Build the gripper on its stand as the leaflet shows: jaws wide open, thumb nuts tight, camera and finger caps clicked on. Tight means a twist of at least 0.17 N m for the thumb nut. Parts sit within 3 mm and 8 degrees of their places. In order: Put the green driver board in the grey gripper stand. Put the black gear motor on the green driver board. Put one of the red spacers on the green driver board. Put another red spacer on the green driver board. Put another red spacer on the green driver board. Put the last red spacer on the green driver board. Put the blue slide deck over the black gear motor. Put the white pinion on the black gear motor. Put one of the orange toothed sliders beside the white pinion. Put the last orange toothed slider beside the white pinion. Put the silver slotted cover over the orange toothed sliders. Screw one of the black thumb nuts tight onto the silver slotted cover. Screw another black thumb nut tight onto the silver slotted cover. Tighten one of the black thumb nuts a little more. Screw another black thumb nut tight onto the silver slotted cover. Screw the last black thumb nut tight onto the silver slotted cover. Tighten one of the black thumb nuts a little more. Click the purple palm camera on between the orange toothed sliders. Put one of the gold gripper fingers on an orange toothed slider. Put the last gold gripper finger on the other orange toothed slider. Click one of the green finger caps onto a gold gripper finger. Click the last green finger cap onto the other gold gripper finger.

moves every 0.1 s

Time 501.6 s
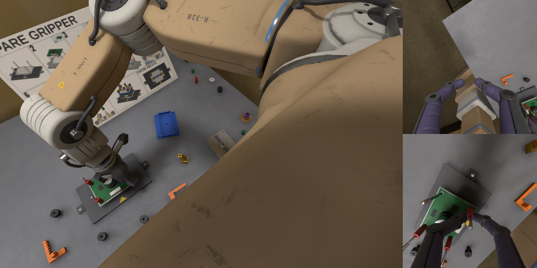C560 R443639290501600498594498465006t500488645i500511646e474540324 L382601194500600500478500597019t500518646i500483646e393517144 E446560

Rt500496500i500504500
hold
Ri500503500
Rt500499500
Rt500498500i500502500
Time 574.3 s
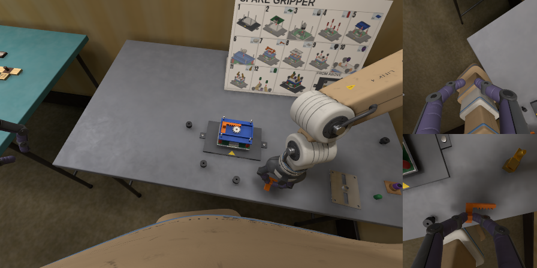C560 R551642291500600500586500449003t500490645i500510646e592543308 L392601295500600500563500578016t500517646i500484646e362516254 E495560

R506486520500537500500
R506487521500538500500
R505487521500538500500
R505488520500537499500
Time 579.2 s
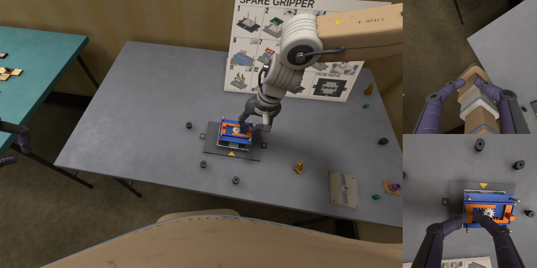C560 R537632330492600500402492516003t500490645i500510646e586536310 L392602294500600500563500578016t500517646i500484646e362517254 E495560

Rt500499500i500499500
Rt500498500i500502500
Rt500496500i500504500
hold
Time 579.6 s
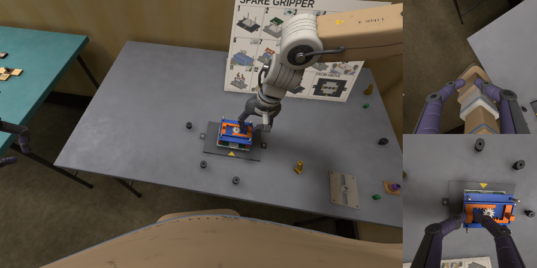C560 R538632330492600500402492516009t500487645i500512647e586536310 L392602294500600500563500578016t500517646i500484646e362517254 E495560

hold
Ri500502500
Rt500499501i500502500
Ri500502500
Rt500499501
Rt500499500
Rt500499500
hold
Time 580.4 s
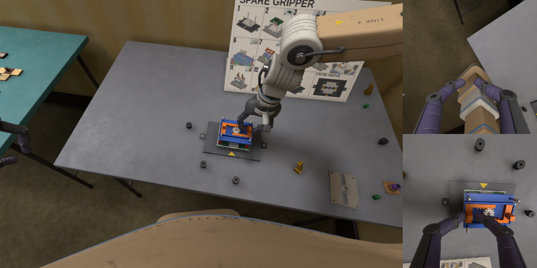C561 R537632330492600500402492516017t500483646i500516647e586536310 L392602294500600500563500578016t500517646i500484646e362517254 E495560

R501494499
R501486499
R501484499
R501490499
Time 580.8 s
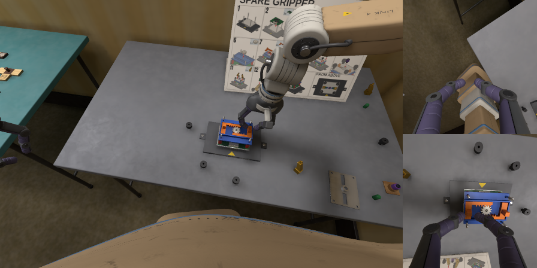C560 R537628330492600500402492516017t500483646i500516647e587534310 L392602294500600500563500578016t500517646i500484646e362517254 E495560

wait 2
Ri500501500
Rt500492503i500509503
Rt500473506i500527505
Rt500456503i500544503
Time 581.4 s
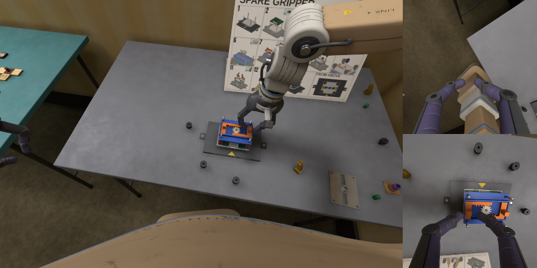C561 R537627330492600500402492516038t500472650i500527650e587534310 L392602294500600500563500578016t500517646i500484646e362517254 E495560

Rt500457498i500547497
Rt500470494
Rt500485495
Ri500506498
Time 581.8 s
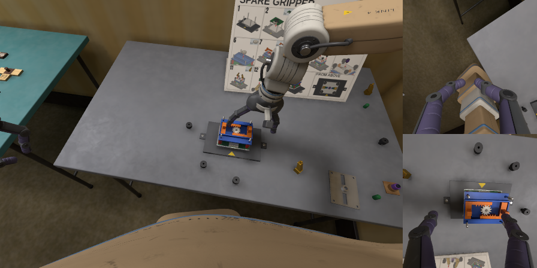C561 R537628330492600500402492516126t500428647i500572648e587534310 L392602294500600500563500578016t500517646i500484646e362517254 E495560

hold
Rt500499500
R503499498500501500500t500506501i500495500
R512501492500504500500t500514501i500488500
